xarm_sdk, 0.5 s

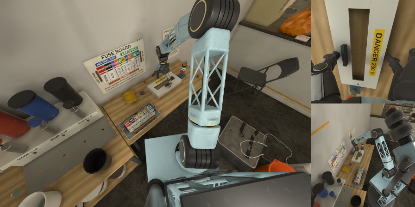R 715 13 56, -11 -7 -99, 84 53 -13, 136, tips 0 -81 176, 30 124 157, 0 79 179, -30 125 156. Camera 10 193 756, 55 -8 -83, -15 -99 0
arm.set_servo_cartesian([715.4, 12.8, 56.3, -172.3, -0.2, 122.2])
arm.set_gripper_position(761)
arm.move_thumb(0.0, -81.2, 176.5)
arm.move_index(30.3, 124.2, 157.1)
arm.move_middle(0.0, 78.5, 178.6)
arm.move_ring(-30.3, 125.0, 156.5)

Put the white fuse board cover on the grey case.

arm.set_servo_cartesian([715.8, 12.8, 55.1, -172.5, -0.2, 122.2])
arm.set_gripper_position(670)
arm.move_thumb(0.0, -75.1, 175.9)
arm.move_index(30.3, 124.0, 157.4)
arm.move_middle(0.0, 67.2, 177.9)
arm.move_ring(-30.3, 126.0, 156.4)
